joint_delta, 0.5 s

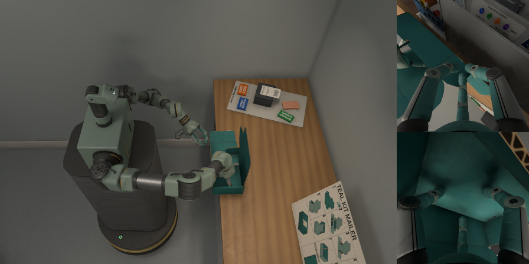R joints 102 15 -128 86 -96 50 137, 587 -52 874, 22 17 -96, -15 98 14, 81, tips 0 -48 146, 42 25 146, -42 24 147. L joints 13 41 -26 136 60 -80 38, 452 142 885, 62 -49 -61, -49 37 -79, 12, tips 0 14 147, 12 -7 147, -12 -7 147. Torso joints 363. Base. Camera 438 -803 2356, -1 57 -82, 100 1 0

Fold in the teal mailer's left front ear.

R492501496501493492507506t500497501i507500501m500501499 L679504420299745532246500t500501500i500500500m500500500 B500500500
